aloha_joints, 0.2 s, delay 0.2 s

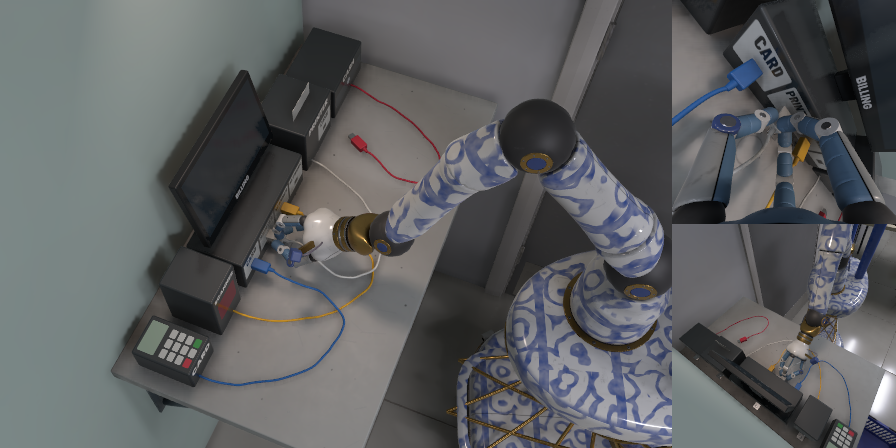R joints 10 33 4 121 23 -33 46, 642 -106 56, 79 -27 -56, -2 -91 41, 6, tips 0 -16 146, 0 0 138, -14 9 146. Torso joints 470. Camera 493 611 1300, 3 -51 -86, -100 -6 0
[0.168, 0.584, 0.078, 2.116, 0.400, -0.570, 0.807, 0.04, 0.000, -0.016, 0.146, 0.000, 0.000, 0.138, -0.014, 0.009, 0.146, 0.470]

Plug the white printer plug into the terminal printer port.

[0.172, 0.579, 0.082, 2.133, 0.392, -0.587, 0.815, 0.00, 0.000, -0.005, 0.140, 0.001, 0.001, 0.140, -0.001, -0.005, 0.137, 0.470]
